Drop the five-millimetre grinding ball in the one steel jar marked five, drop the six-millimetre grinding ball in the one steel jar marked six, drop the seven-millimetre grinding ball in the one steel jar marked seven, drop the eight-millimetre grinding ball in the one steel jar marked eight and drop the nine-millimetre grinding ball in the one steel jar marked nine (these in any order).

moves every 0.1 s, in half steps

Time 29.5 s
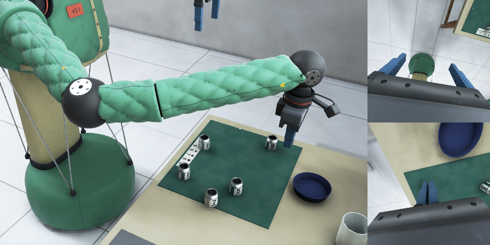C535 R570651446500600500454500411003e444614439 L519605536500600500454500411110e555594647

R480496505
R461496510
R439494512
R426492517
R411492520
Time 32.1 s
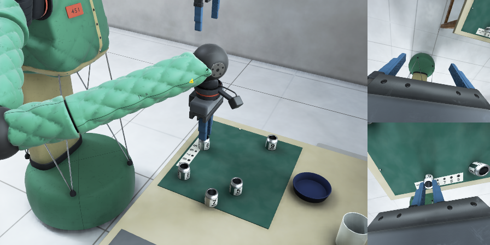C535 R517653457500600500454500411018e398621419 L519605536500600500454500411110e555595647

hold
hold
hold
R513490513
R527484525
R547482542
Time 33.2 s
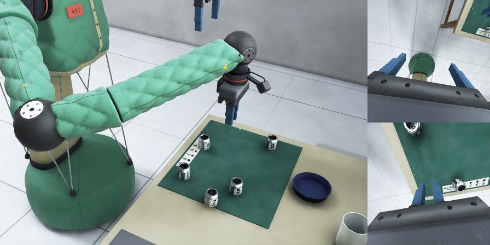C535 R537650472500600500454500411018e422622427 L519605536500600500454500411110e555595647

R541498536
R527498525 L497496502
R514496515
R508496509
hold
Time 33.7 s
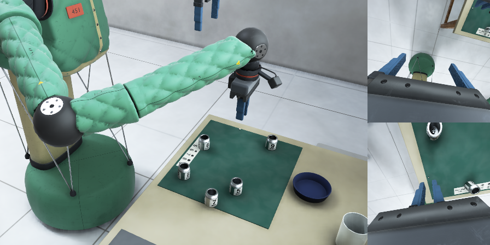C535 R544651478500600500454500411018e429622431 L519604536500600500454500411110e555595647

hold
L499498503
R499498503
hold
hold
R498514501
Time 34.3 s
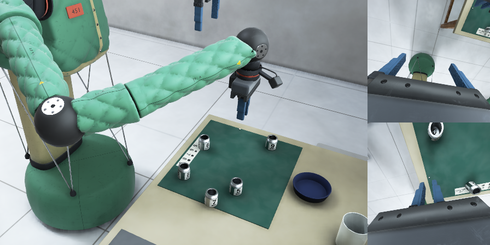C535 R544651478500600500454500411018e430622431 L519605536500600500454500411110e555595647

R498534501
R498544501
R499540503
R498532504
R498518504
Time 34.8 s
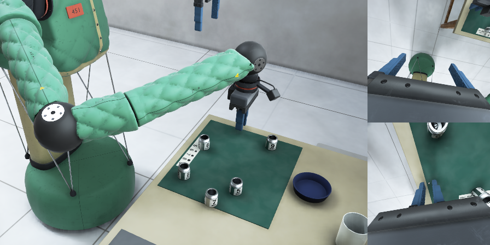C535 R544660478500600500454500411018e428627432 L519605536500600500454500411110e555595647

R499510503
R499504503
hold
R498498501500500500482
hold
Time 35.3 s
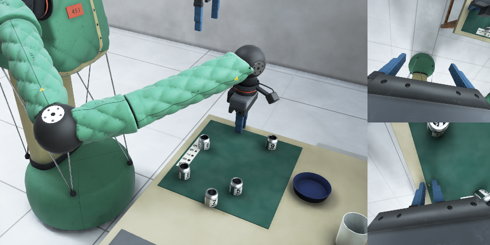C535 R544662478500600500454500411010e428628432 L519605536500600500454500411110e555595647

hold
hold
R499494503
R499482503
R499468503e514482503
R499450503e513476502
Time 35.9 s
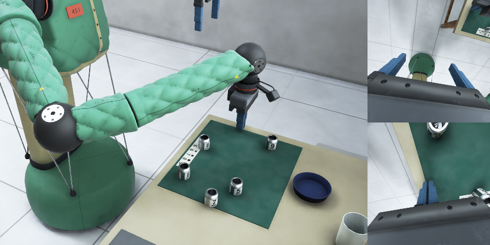C535 R544660478500600501454500411002e428626432 L519605536500600500454500411110e555595647

R499442503
R499452503
R499470503
R498486501
R498492501
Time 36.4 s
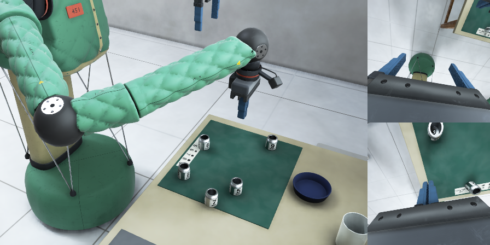C535 R544651478500600501454500411002e429622431 L519605536500600500454500411110e555595647

hold
hold
R496496482
R493494458
R487494430
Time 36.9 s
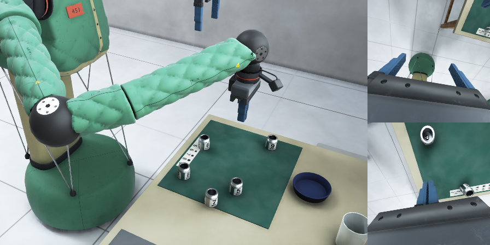C535 R543650472500600501454501411002e427621430 L519605536500600500454500411110e555595647

R484494413
R482494398
R481492389e468488482
R481492385e468484482
R481490385
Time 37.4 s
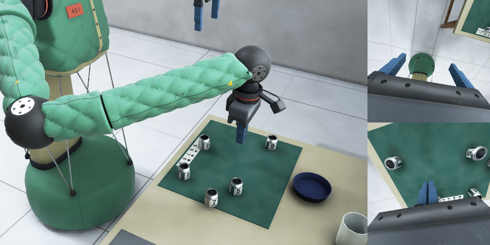C535 R539649445500600501454501411002e417618424 L519605536500600500454500411110e555595647

R481492385
R481492389
R483492400
R486494420497500499500
R490494442
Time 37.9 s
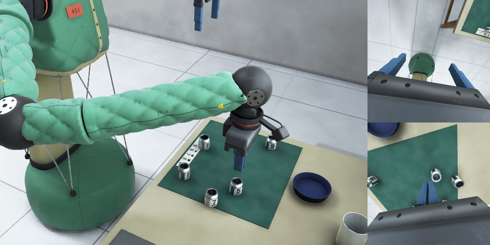C535 R535649419500600500454500411002e410616421 L519605536500600500454500411110e555595647

R493494462
R496494479e511492503
R498496492e512498504
R496494498e515502505
hold
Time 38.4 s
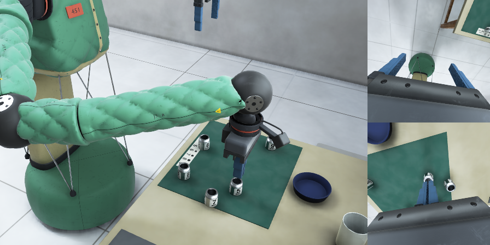C535 R534648414500600500454500411002e409615421 L519605536500600500454500411110e555595647

hold
hold
R500510504
R500522504
R499522503
R499510503500500500516
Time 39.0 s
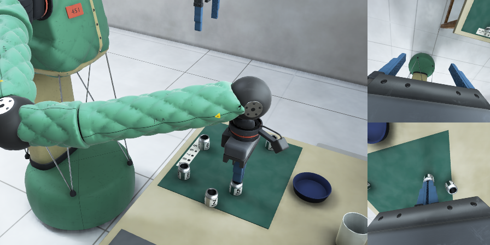C535 R534652415500600500454500411002e409616421 L519605536500600500454500411110e555595647

hold
hold
hold
hold
hold
R497480502
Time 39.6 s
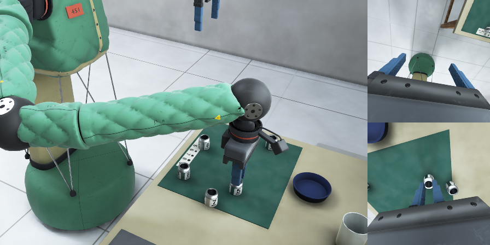C535 R534653415500600500454500411018e409616421 L519605536500600500454500411110e555595647

R496460505500500500540
R490438511500500500540
R481426519500500500540
R466424528500500500540e491476494
R453428538500500500540
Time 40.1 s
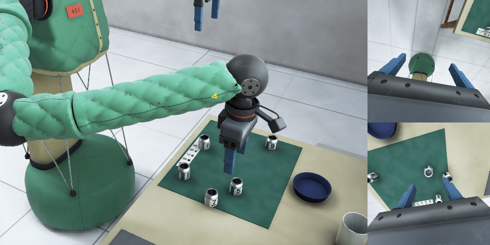C535 R530639418500600500454500411075e406612419 L519605536500600500454500411110e555595647

R441438546500500500535e466470486
R437450551e460464485
R440460547e464470487
R451468542
R465476531
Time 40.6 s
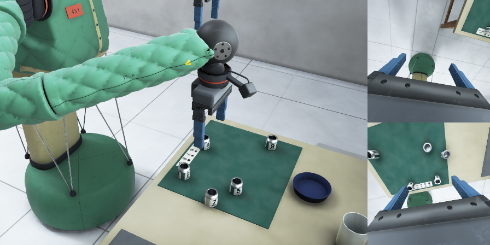C535 R516627429500600500454500411110e394604415 L519605536500600500454500411110e555595647

R475484520
R485488514
R492492510
hold
R498496504
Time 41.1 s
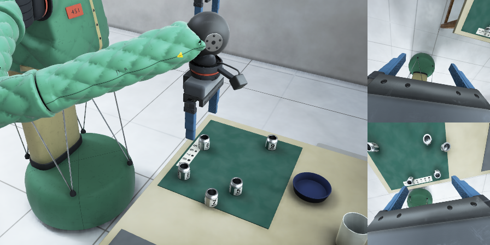C535 R512625431500600500454500411110e392604415 L519605536500600500454500411110e555595647

hold
hold
hold
hold
hold
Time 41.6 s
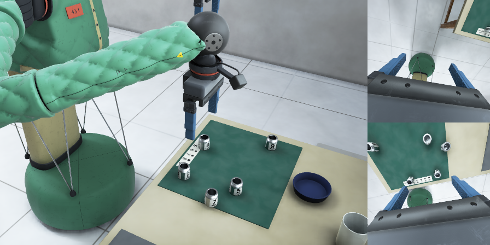C535 R512625432500600500454500411110e392604415 L519605536500600500454500411110e555595647

hold
hold
hold
hold
hold
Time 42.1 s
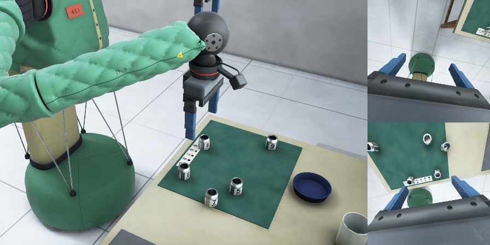C535 R512625432500600500454500411110e392604415 L519605536500600500454500411110e555595647

done
